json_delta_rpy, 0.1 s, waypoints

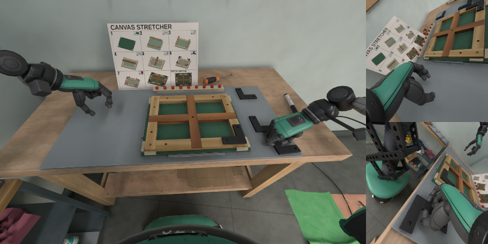R 364 -364 13, 0 0 -100, -9 100 0, 13, tips 17 27 106, 18 65 107, 6 43 71, -10 40 63, -21 40 56. L 476 262 125, -1 -1 -100, -70 71 0, 41, tips 15 -18 124, 24 -74 125, 6 -75 126, -10 -40 66, -21 -39 59. Base. Head -3 46. Camera 113 -4 463, 64 -4 -77, -5 -100 0

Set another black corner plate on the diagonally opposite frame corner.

{"right": {"position": {"x": 4.3, "y": 7.4, "z": 37.1}, "rotation": {"roll": 0.0, "pitch": 0.4, "yaw": -0.7}, "grip": 0.00, "thumb": {"thumb_x": -0.1, "thumb_y": 6.9, "thumb_z": -2.2}, "index": {"index_x": 1.1, "index_y": -9.0, "index_z": -3.0}, "middle": {"middle_x": 0.0, "middle_y": 0.0, "middle_z": -4.1}, "ring": {"ring_x": 0.0, "ring_y": 0.0, "ring_z": -2.7}, "little": {"little_x": 0.5, "little_y": -0.1, "little_z": -1.9}}, "left": {"position": {"x": -0.6, "y": 0.4, "z": 0.3}, "grip": 0.44, "thumb": {"thumb_x": 0.0, "thumb_y": -0.1, "thumb_z": 0.0}, "index": {"index_x": 0.0, "index_y": 0.2, "index_z": -0.1}, "ring": {"ring_x": -0.1, "ring_y": 0.0, "ring_z": -0.2}, "little": {"little_x": 0.1, "little_y": 0.1, "little_z": -0.3}}, "base": {"forward": -0.1, "left": 0.0, "turn_left": 0.0}, "head": {"pan": 1.0, "tilt": -0.9}}
